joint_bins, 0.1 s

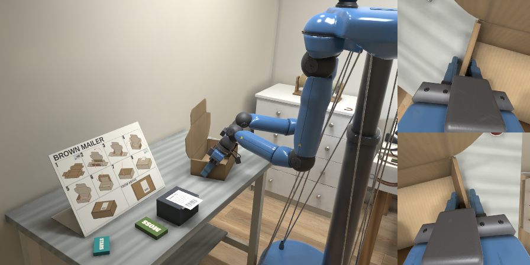R joints -29 1 100 -25 -77 28, 512 -76 842, 54 -16 -83, -2 -98 18, 30. L joints -19 -5 103 -26 -77 29, 490 176 828, 47 29 -83, 22 -95 -21, 30. Torso joints 703. Base. Camera -23 1485 1590, 36 -85 -38, -92 -40 3

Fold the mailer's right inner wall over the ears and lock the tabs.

129 128 129 128 128 127 67 128 128 128 128 128 128 70 128 128 128 128
